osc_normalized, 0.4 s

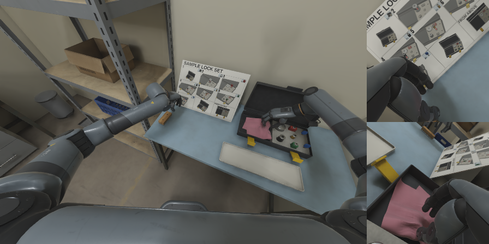R 567 -478 73, 0 0 -100, 40 92 0, 29, tips 17 24 123, 26 69 125, 6 69 124, -13 40 66. L 663 71 100, 7 -4 -100, -84 53 -8, 34, tips 17 -22 123, 26 -72 125, 6 -72 124, -15 -72 121. Base. Camera 125 3 644, 61 3 -79, 4 -100 0

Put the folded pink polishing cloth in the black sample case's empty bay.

[0.042, 0.110, 0.042, 0.022, -0.043, -0.381, 0.77, 0.007, 0.082, -0.019, -0.002, -0.039, -0.005, 0.000, -0.039, -0.012, 0.002, 0.007, -0.008, 0.000, 0.000, 0.000, 0.000, 0.000, 0.000, 0.30, 0.000, 0.000, 0.000, 0.000, 0.000, 0.000, 0.000, 0.000, 0.000, 0.000, 0.000, 0.000, 0.000, 0.000, 0.000]
